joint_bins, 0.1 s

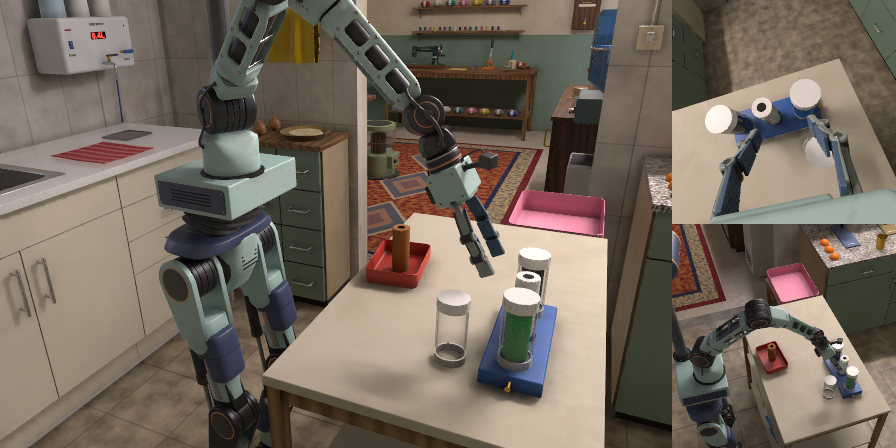R joints 26 38 26 106 -47 15 -147, 646 -45 203, 48 2 -88, 2 -100 -1, 80. Torso joints 450. Base. Camera 829 -948 627, -45 81 -37, 88 48 -2

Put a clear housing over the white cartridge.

136 133 138 120 137 149 118 148 128 128 128 128
